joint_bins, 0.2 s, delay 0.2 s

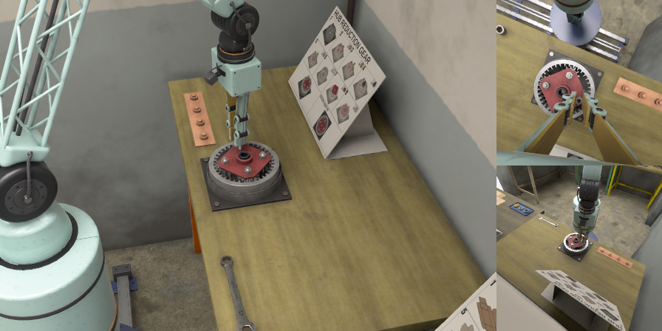R joints 67 23 127 0 31 -171, 252 -519 918, -1 1 -100, 97 25 0, 17. Torso joints 29. Camera -1043 -289 1938, 74 -15 -65, -21 -98 -1

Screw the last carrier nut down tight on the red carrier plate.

128 128 128 128 128 128 19 128
